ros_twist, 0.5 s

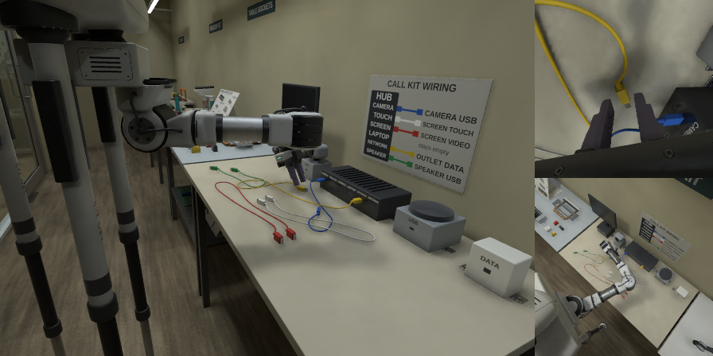R 704 227 38, 30 -28 -91, 84 53 11, 27. Base. Camera 331 -759 425, 23 91 -34, 97 -24 2

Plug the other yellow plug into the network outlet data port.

twist: {linear: {x: -0.025, y: -0.004, z: 0.005}, angular: {x: 0.29, y: -0.45, z: 0.00}}
gripper: {position: 0.018}
cmd_vel: {linear: {x: 0.000, y: 0.000}, angular: {z: 0.000}}
